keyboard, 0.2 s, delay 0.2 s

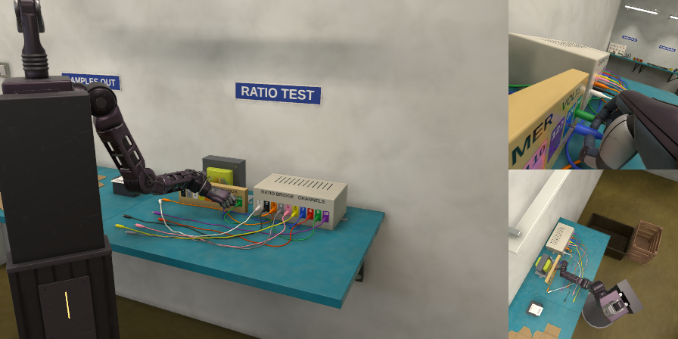R -96 685 1703, 40 86 33, 86 -23 -46, 2, tips 15 27 91, 15 47 92, 5 37 54, -8 36 48, -19 34 43. Base. Camera 724, 0 30 95, 100 0 0

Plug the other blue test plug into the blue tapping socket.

> d1 r1 w2 x2 thumb 0 4 -2 index 0 -3 -2 middle 0 0 -2 little -1 1 -1
